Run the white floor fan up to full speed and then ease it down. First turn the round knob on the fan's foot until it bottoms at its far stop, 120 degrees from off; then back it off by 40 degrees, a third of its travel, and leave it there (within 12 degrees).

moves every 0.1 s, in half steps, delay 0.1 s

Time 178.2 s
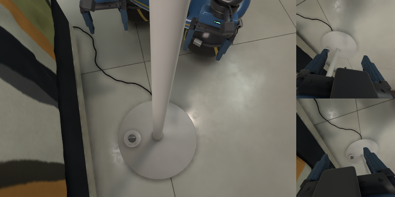C569 R470619357501599484599501510094e482589440 L541627338483595473595508469094e588587424

hold
R500502500499488502500 L501500494504494505500
R499504502497470505500 L500500484510484510500
R499506502496448512500 L499502472517474518500
R499508502493428517472 L497504460523464526500
R498510504491412520500 L495504450530454529500
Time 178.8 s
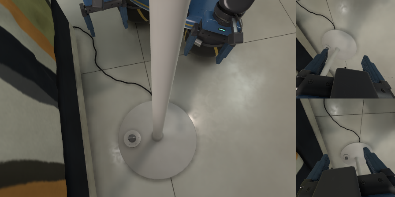C569 R469621357500598481592507540087e482589441 L541628334476595479596521485094e584588421

R496512503492402523500 L492504443535448532500
R497512501492398528500 L488504441539446532500
R498512504491396529500 L485502440540446531500
R498512504493396530500 L480502439540446531500
R496514503494396533500 L477502438542446532500
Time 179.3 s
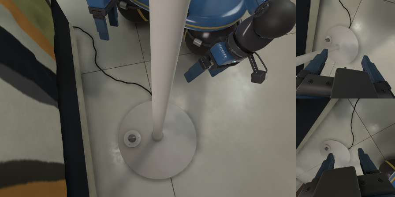C569 R469624358498596473517527595066e483591448 L538629318454589495579544543094e575591401

R497512501494398536500 L475500437545446531500
R498512504495400538500 L472500437547446532500
R498512504495400538500 L469500436547448532500
R496512503496400541500 L465498434547450530500
R497510501497408539500 L467498439546454529500
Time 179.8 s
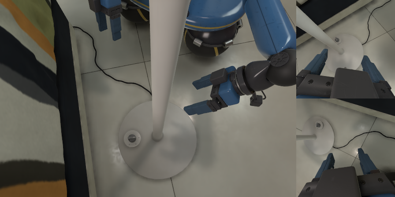C569 R468628358495593464424519562066e485591455 L530629300430571501531530590094e574589381

R499510502499418536500 L470500445540460526500
R499506502498436529500 L474500456532468521500
R499506502499454522500 L479498468524478515500
R499504502500472513500 L487498482513488509500
R500500500 L495500493505494503500
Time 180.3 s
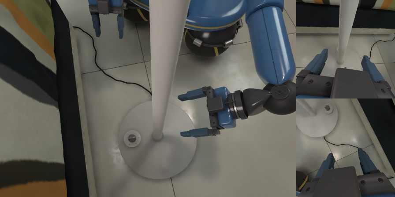C569 R468630359493591459400494504066e485591460 L523629288417555499499501600094e574586368

R500498500499498502500
L502500501
R500500500
hold
R500502500 L500502500
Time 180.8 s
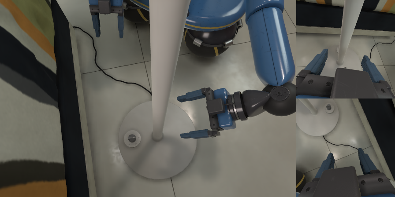C569 R468630359492591458400492501066e486591460 L523629287416555498497500600094e574585368

R500512500e500512500 L500512500e500512500
R500528500e500530500 L500526500e500530500
R500540500e500540500 L499540502e500540500
R500542500e500540500 L500544500e500540500
R500536500e500540500 L500538500e500540500
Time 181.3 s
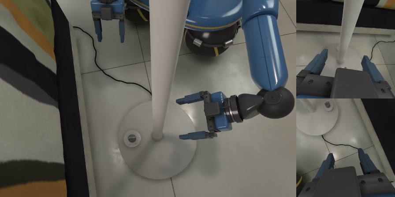C569 R468637358492591458400492502066e486597460 L522636287416555498497500600094e574591368

R500524500e501532498 L500524500e500532500
hold
R500500500
hold
hold
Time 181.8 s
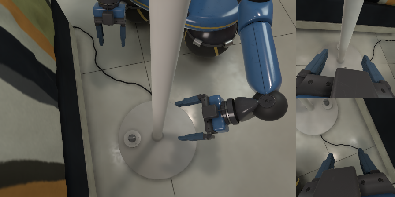C569 R468641358492591458400492502066e485603460 L522640287416555498497500600094e574597368

hold
L490506497
L480512496
L465522493499500502500
L453530491
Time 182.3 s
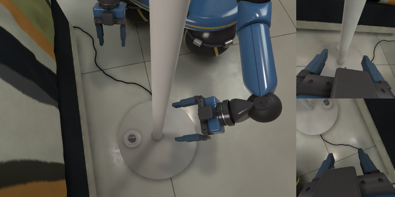C569 R468641359492591458400492502066e486603460 L519642287416555498497500600094e573597367

L443536492
L444536495500500500460
L452530497500500500460
L464522499500500500460
L482512499
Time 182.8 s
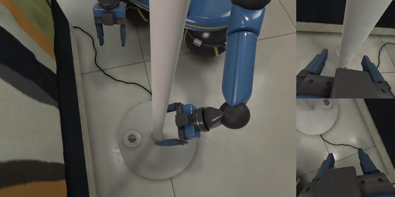C569 R468641359492591458400492502066e485603460 L505652285416554498498500600094e568594361

L496504500
L500500500498500499460
L500498500500500500460
L500498500500500500460
L500500500500500500460
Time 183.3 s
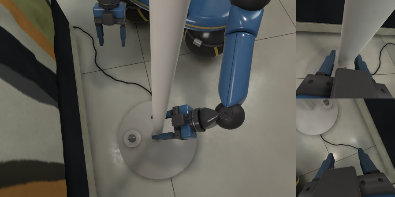C569 R468641359492591458400492502066e486603460 L503653285416554498498500600050e567593360

L500500500500500500460
L501500503500500500490
L501500503500500500490
L499500502500500500490
hold
L500500504
L497498514
L495496527
L490494549
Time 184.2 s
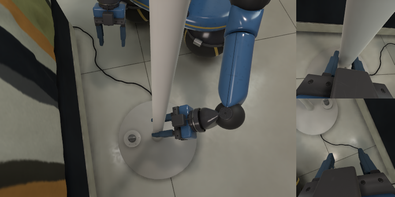C569 R468641358492591458400492502066e485603460 L503653285416554497497501600037e567593360

R500498500 L486494568
R499498502 L483498582
R500500500500498500500 L482498581
R498506495500488504500 L478498583
R494512490502476510500 L478498583
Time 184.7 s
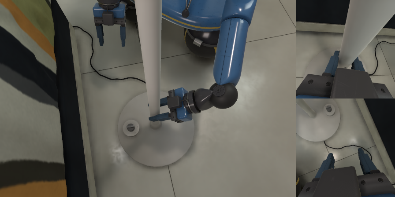C569 R468641359493591459400492501066e486603460 L501652300416554496496501600036e569600377

R493522487505462516500 L481498583
R493530483505452521500 L481498585
R493534480506444523500 L480498584
R491536479509438525500 L480498584
R491538479512438525500 L482498581
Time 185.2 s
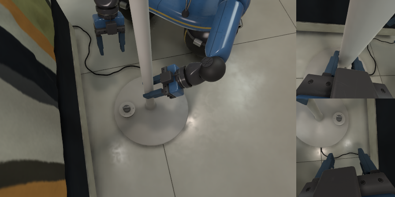C569 R466648354494591460410478463066e485603456 L496652320416554496496501600036e573603395

R493540478511438522500 L482498579
R495538479512438520500 L485498574
R498538478514438521500 L487498566
R500538479515438519500 L489498558
R500538479517438516500 L490498552
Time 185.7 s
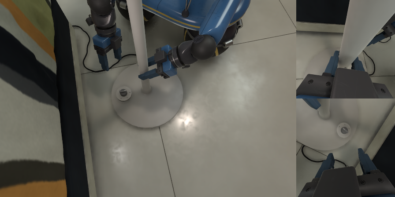C569 R464660348496595468454470417066e482602445 L491652337416554496496501600036e580602407

R501538480518438512500 L492498544
R503538481519438510500 L493498535
R503538481520438509500 L494498528
R503536481521440507500 L498498521
R505532482518446505500 L502500510
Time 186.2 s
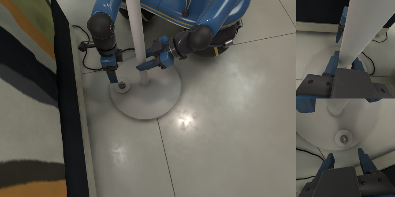C569 R465671343499599485513485402066e480597429 L490652345416554496496501600036e584602412

R505526487517456502500 L504502500
R505520491513466500500 L506504494
R504514493509476500500 L505504491
R502506496504488500500
L501500498
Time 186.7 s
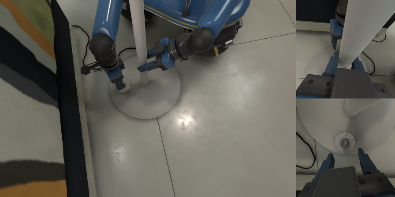C569 R466679339500600499550499413066e478590413 L491653345416554498497499600036e583602411

R500500500
hold
hold
hold
R508516502
R515532506502500501500
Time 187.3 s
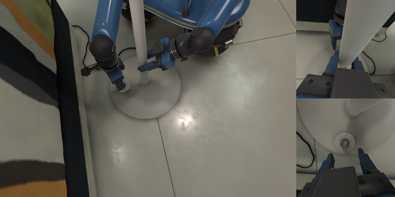C569 R466679339500600499551499414066e478589412 L491653344416554498497500600036e583602411

R515538506
R513540505500500500460
R510536503500500500460
R504530502500500500460 L501500498
R500516500
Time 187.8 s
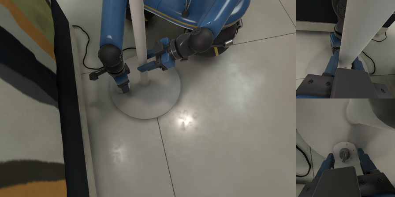C569 R469690340500600501551501414066e478585405 L491653344416554498497500600036e583602411

hold
R500498500500500500470
hold
hold
hold
R502500496498522499500
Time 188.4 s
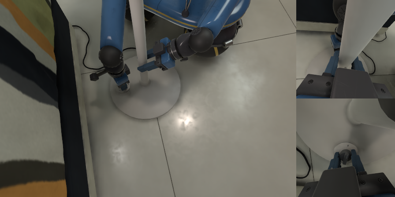C569 R469691341500600501551501414031e477582402 L491653344416554498497500600036e583602411

R502500496498546499504
R502500496498570499500
R502500496497588501500
R502500496499600502500
R502500496498606499500
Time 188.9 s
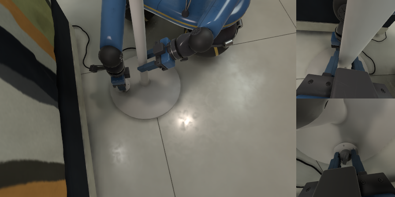C569 R469691341500600501504501400031e478582402 L491653344416554498497500600036e583602411

R502500496498606499500
R502500496499606502500
R503500495499606502500
R503500495497602501500
R503500495497590501500
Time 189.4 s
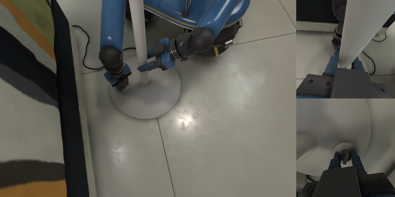C569 R469691341500600502418501443031e477581401 L491653344416554498497500600036e583602411

R502500496497578501500
R502500496497562501500
R502500496497546501500
R502500496498526499500
R504500497499506497500
